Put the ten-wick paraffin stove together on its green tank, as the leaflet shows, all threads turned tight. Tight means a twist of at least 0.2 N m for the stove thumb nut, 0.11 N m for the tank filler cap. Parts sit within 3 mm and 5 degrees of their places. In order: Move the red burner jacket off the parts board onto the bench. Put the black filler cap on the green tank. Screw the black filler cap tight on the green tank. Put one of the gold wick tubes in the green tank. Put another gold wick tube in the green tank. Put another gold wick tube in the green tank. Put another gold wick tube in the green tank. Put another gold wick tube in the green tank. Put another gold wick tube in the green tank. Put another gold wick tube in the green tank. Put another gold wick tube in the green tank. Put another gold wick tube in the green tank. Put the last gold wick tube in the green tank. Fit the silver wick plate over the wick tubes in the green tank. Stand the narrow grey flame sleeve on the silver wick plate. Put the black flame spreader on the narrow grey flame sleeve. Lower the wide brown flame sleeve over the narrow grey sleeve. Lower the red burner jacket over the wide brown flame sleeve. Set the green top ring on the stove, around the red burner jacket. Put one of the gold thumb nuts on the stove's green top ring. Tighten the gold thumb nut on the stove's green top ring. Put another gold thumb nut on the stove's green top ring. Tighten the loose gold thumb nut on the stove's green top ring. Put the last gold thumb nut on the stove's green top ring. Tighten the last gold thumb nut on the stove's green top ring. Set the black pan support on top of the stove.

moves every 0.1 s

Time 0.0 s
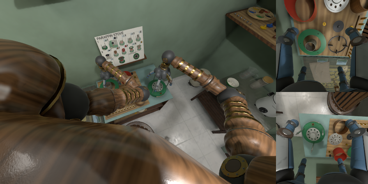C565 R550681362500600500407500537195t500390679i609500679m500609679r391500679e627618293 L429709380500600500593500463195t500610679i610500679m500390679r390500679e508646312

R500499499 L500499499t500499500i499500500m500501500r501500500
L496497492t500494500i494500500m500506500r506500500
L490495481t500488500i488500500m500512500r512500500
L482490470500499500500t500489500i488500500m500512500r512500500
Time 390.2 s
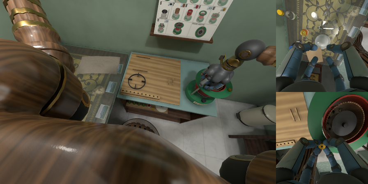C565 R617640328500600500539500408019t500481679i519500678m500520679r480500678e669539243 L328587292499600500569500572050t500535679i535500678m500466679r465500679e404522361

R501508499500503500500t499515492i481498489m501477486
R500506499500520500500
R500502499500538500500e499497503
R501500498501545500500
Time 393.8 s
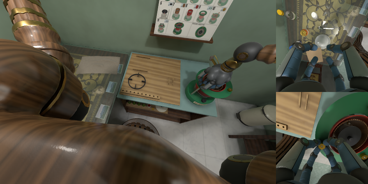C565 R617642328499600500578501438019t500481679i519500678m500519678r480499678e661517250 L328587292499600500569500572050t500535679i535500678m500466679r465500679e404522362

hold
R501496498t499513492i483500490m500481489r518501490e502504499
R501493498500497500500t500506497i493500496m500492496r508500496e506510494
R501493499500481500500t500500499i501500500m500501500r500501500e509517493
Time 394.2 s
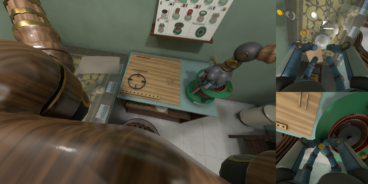C565 R617642328499600500579500439020t500480679i519500678m500520679r480499679e662519249 L328587292499600500569500572050t500535679i535500678m500466679r465500679e404522361

R500494499501463500500t500499500m500501500r499501500e507514495
R500496498501455500500t500499500i502500500m501501500r499501500
R500499498500454500500t500498500i503500500m501502499r499500499
R500500499500454500500t500495500i505500500m500504500r496500500e504512500
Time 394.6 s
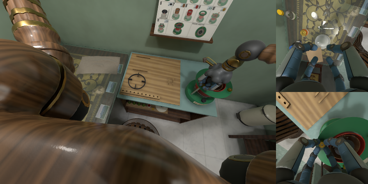C565 R617640328499600500599501488023t500479679i521500678m500521679r478500679e665525247 L328587292499600500569500572050t500535679i535500678m500466679r465500679e404522362

R501501500500453500500m500504500r497500500
R501500499500453500500t500497500i503500501e502509502
R500500498500453500500m500502500
R500499498500453500500r499500500e503509500
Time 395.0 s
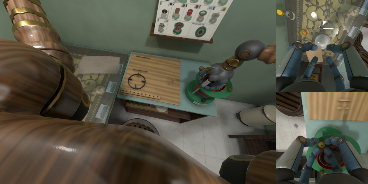C565 R617640328499600500577501564031t500474679i525500679m500525679r475499679e666529246 L328587292499600500569500572050t500535679i535500678m500466679r465500679e404522361

R501500499500454500500e502507501
R501500499500454500500
R500500499500453500500e502508501
R500500499500453500500
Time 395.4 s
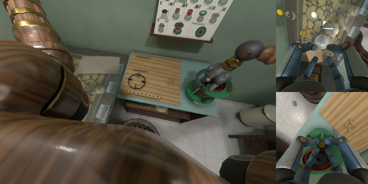C565 R617640328500600499516501599032t500474679i526500679m500526679r474499679e667532245 L328587292499600500569500572050t500535679i535500678m500466679r465500679e404522361

R500499499500453500500e502507501
R500499499500453500500
R500500499500454500500e502507501
R500500499500454500500e502505500
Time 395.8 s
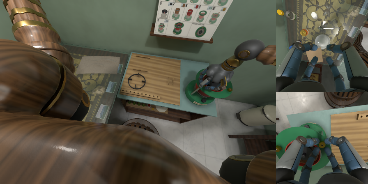C565 R617640328500600499455501589032t500474679i526500679m500526679r474499679e668535245 L328587292499600500569500572050t500535679i535500678m500466679r465500679e404522361

R501499499501453500500e501504500
R500500498500453500500
R500500498500453500500e501506501
R500500499500453500500
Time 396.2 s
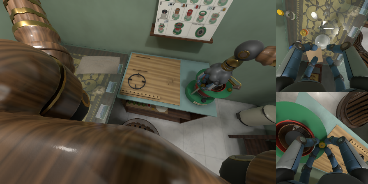C565 R617640328500600499404500529032t500474679i526500679m500526679r474499679e669537244 L328587292499600500569500572050t500535679i535500678m500466679r465500679e404522361

R501499499500454500500e501506501
R501499499501454500500e501503499
R500499499501453500500
R500500498500453500500e501505501
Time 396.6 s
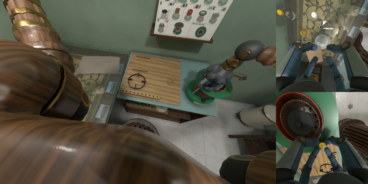C565 R617640328500600500409500458032t500474679i526500679m500526679r474499679e669539243 L328587292499600500569500572050t500535679i535500678m500466679r465500679e404522361

R500500498500454500500
R500500499500454500500e501505501
R501501499500453500500
R501501499500453500500e501504500
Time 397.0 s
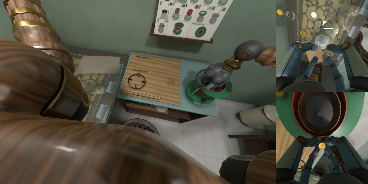C565 R617641328500600500459500409032t500474679i526500679m500526679r474499679e670542243 L328587292499600500569500572050t500535679i535500678m500466679r465500679e404522361

R500501498501453500500
R500501498501453500500e501504499
R501501499500454500500
R500500499500468500500
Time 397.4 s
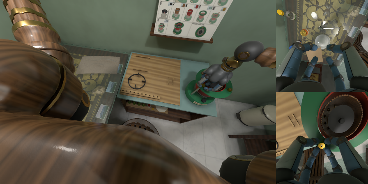C565 R617641328500600500520500402032t500474679i526500679m500526679r474499679e670543243 L328587292499600500569500572050t500535679i535500678m500466679r465500679e404522361

R500500499500487500500
hold
hold
R500500498t500502500i499500500m500499500r501501500
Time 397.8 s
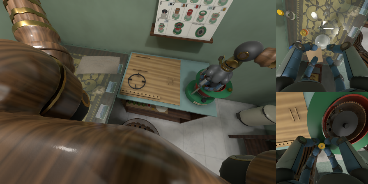C565 R617641328500600500540500408032t500474679i526500679m500526679r474499679e670544243 L328587292499600500569500572050t500535679i535500678m500466679r465500679e404522361

R500500497500503500500t500506500i495500500m500495500r505501500e500498500
R501500497500520500500e500497500
R501499498500538500500t500506500i495500500m500495500r505500500
R500499499500546500500t500501499i495500500m500495500r506500500e499497503
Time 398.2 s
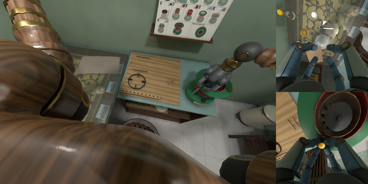C565 R617641328500600500511500401024t500478680i521500679m500521679r478501680e670543242 L328587292499600500569500572050t500535679i535500678m500466679r465500679e404522361

R500500499501547500500i495500500m500495500r501499499
R501500499501547500500t500502498i498500499m500499499r503499498e499498502
R501500499500547500500t500512495i487500492m499488493r514499492
R500500499500547500500t500521490i475500484m500475484r528499484e499496503
